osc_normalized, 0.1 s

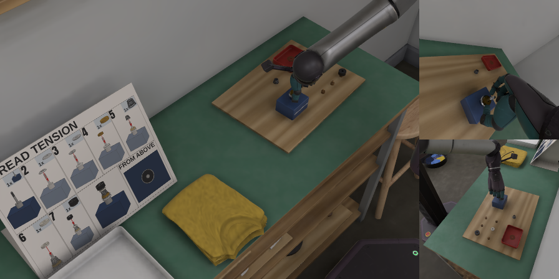R 546 15 74, 0 0 -100, 57 -82 0, 15, tips 17 25 107, 17 67 108, 6 44 64, -10 41 57, -22 42 52. Base. Camera -57 991 1186, 45 -46 -76, -72 -69 0

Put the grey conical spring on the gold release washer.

[0.000, 0.000, 0.000, 0.000, 0.000, 0.000, 0.65, 0.000, 0.000, 0.000, 0.000, 0.000, 0.000, 0.000, 0.000, 0.010, -0.002, 0.001, 0.009, 0.000, -0.004, 0.008, 0.000, 0.000, 0.000]
